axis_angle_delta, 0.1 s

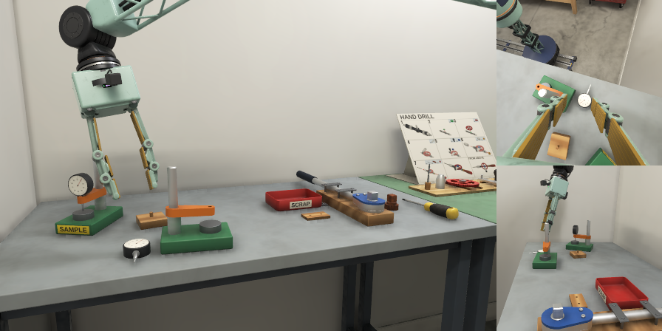R 862 -478 151, -21 27 -94, 97 21 -16, 65. Camera 835 293 317, -28 -94 -18, -96 29 -1

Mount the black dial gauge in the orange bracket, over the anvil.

position: 0.2 0.7 -2.5; rotation: 0.41 -0.18 0.89 9.0
